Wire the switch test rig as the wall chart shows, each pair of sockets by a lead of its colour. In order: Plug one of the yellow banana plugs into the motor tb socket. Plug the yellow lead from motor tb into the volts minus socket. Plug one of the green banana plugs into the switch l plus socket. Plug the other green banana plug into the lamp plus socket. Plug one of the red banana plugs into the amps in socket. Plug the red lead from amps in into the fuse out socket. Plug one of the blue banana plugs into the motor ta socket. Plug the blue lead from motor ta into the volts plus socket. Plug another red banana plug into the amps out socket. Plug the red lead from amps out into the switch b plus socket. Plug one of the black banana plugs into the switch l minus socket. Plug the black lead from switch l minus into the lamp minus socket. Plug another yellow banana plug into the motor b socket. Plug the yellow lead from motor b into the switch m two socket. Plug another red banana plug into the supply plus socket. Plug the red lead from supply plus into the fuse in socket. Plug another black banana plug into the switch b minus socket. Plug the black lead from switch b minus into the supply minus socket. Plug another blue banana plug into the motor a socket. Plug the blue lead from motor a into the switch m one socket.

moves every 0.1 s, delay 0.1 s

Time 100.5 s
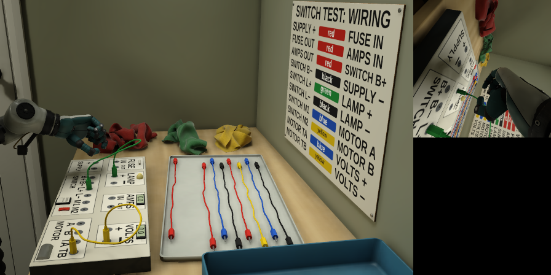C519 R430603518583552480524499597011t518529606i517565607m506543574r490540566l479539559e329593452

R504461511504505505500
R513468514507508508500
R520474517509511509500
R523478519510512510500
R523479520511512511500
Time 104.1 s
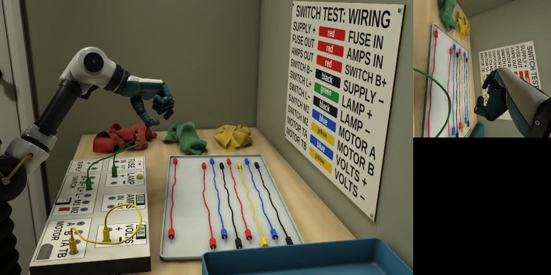C519 R474581499555580476559484579010t518529606i518565607m506543574r490540566l479539559e389597457

R516525530511514509500
R517526530511514510500
R517525530511514510500
R516524529511514509500
R515525530511514509500
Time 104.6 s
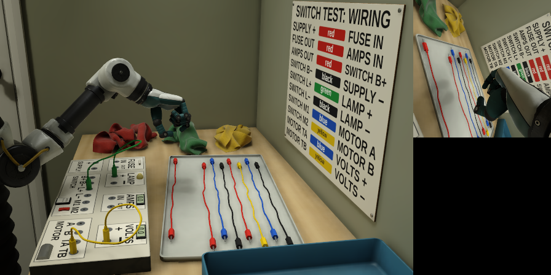C519 R482594514535591480578483561010t518529606i518565607m506543574r490540566l479539559e391594471

R516525530511514509500
R516524529511514509500
R516525529511514509500
R516525529511514509500
R516525529511514509500
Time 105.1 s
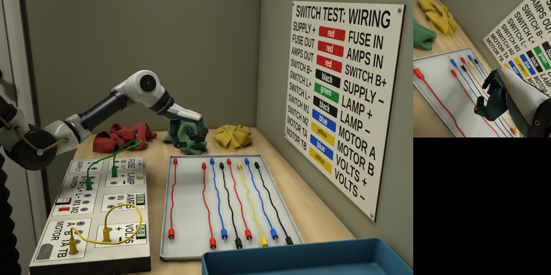C519 R490608529516598492592488537010t518529606i518565607m506543574r490540566l479539559e398588482

R515523528510513508500
R514521526510512508500
R511516520508510506500
R507510513505507504500
R502503506
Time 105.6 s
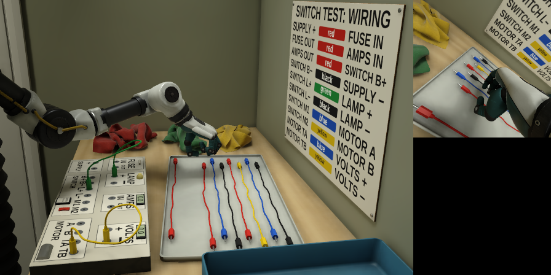C519 R497620543500600506599499514010t518529606i518565607m506543574r490540566l479539559e407579491

R499499502501501500500
hold
hold
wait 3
R498498499
hold
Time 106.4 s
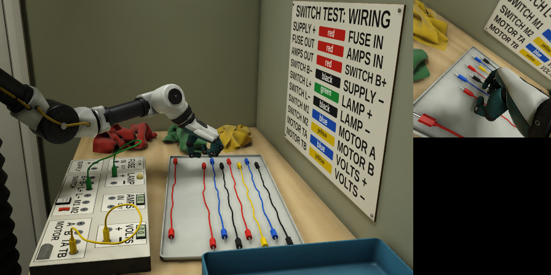C519 R498621545499600509599500511010t518529606i518565607m506543574r490540566l479539559e408577492

hold
hold
R498505503500502500500
R498512505500504500500
R498516506500505500500
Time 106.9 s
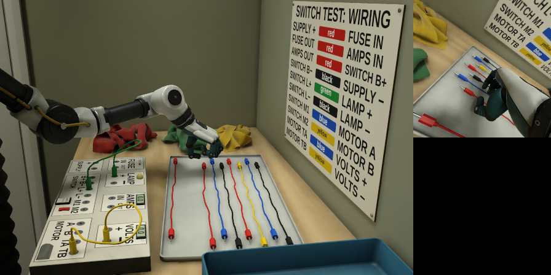C519 R498623545499600509600500510010t518529606i518565607m506543574r490540566l479539559e407577492

R498516505501504500500
R498514503
R498511500500501499500
R499507499
R499505500
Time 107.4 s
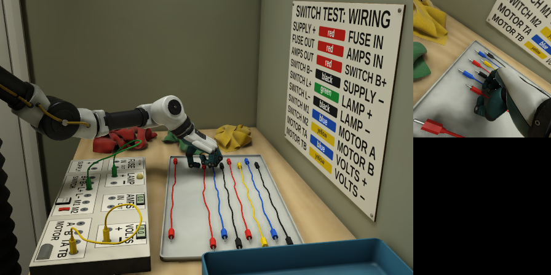C519 R497631547500600509600500505010t518529606i518565607m506543574r490540566l479539559e407576494

hold
hold
hold
hold
Rt500505500i501496500
hold
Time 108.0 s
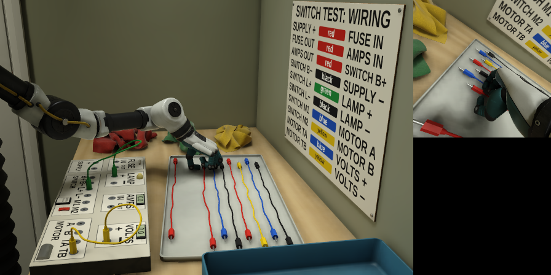C519 R498632547500600509600500505010t518529606i518565607m506543574r490540566l479539559e408575495

Ri500495500
Rt500502500i500495500
hold
Rt500502500i501495500
Rt500502500i501495500
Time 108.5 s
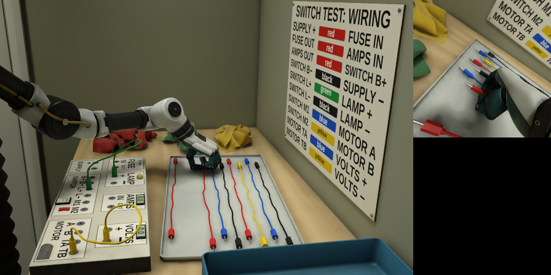C519 R498632547500600509600500505002t518534606i518559608m506543574r490540566l479539559e408575495

Rt500499500i500499500
Rt500503498i500496498m500500499r500500499l500500499
Rt501505497i501495497m500500497r500500497l501500497
R498498500
R498496500m500500497r500500497l501501497
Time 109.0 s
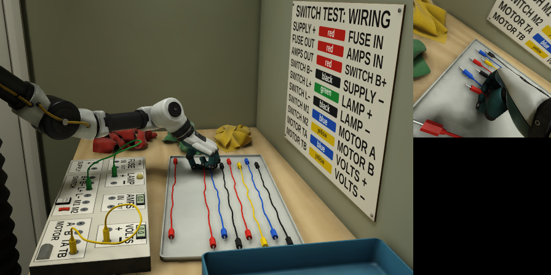C519 R498632547500600509600500505000t518536605i519554607m506543572r490540565l479539558e408575495

R498493500t500504499i500496499m500500497r500500497l501500497
R499490500m500500497r500500497l500500498
R499487500m500500497r500500497l500500498
R499482500t501505498i501496498m500500497r500501497l500500498
R499478500i501495498m500500497l500501498
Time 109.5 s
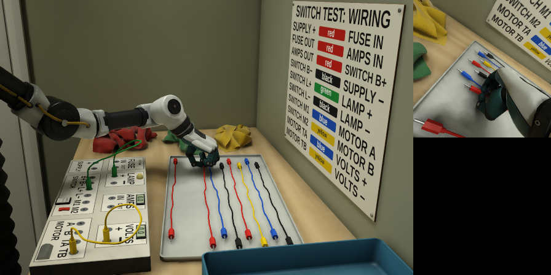C519 R497629547500600509600500505000t518537606i519553607m506543568r490540560l479539554e407576494

R499479500m500500497r500501498l500501498
R499484500
R499490500m500501498r500501498l500501499
hold
hold
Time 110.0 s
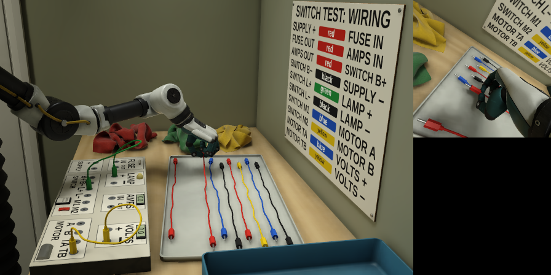C519 R497622547500600509600500505000t518537606i519553608m506544563r490541557l478541552e407576494

Rm500501500r499502499l500501500
hold
R498492500499499499500
R497482500497497498500
R495467500495494497500
R494453499492491495500
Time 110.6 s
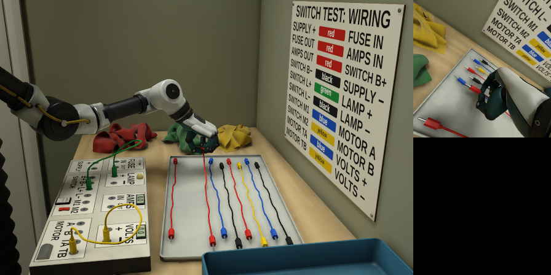C519 R497617547501600506600498508000t518537606i519553608m506545563r490543556l478542551e407576495

R493444499490490494500
R492443500490490494500t500507497i501494497
R493442500490490494500t500508496i501493496
R493442500490489494500t501509496i502492495
R493442500490489494500t501508496i502493496
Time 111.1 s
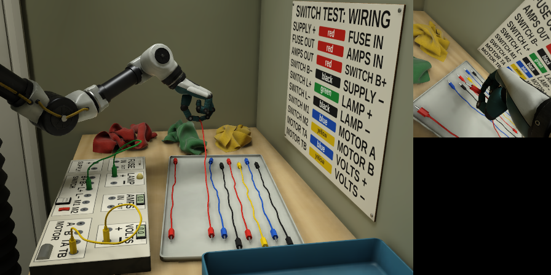C519 R495591546512599491596491525000t517538606i519553608m506545563r490543556l478542551e405574499

R492443499490489494500t501505498i500495497
R492443499490490494500
R492442500490490493500
R493442500490490493500t501506497
R493442500490489494500
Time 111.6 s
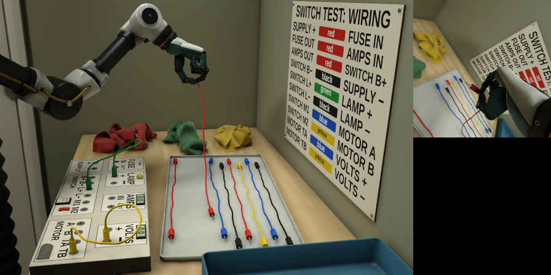C519 R492562545526594478588486544000t517538606i520553608m506545563r490543556l478542551e406566506

R493444498490489494500
R493447496490490494500
R492456489491491494500
R492469481492492495500
R492484470493493496500
